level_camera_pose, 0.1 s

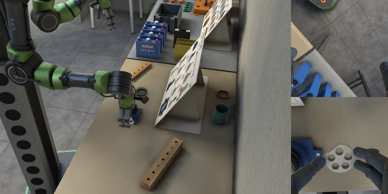R -73 857 906, 0 100 -1, -19 -1 -98, 44, tips 0 -31 145, 12 30 147, -12 30 146. L -216 760 1554, 0 100 0, -58 0 82, 126, tips 0 75 145, 12 -74 147, -12 -74 147. Base. Camera 1802, 0 64 77, 100 0 0
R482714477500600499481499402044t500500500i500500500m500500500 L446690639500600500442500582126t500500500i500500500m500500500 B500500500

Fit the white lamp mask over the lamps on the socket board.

R484702489499600500451500413029t500507499i500493499m500493499
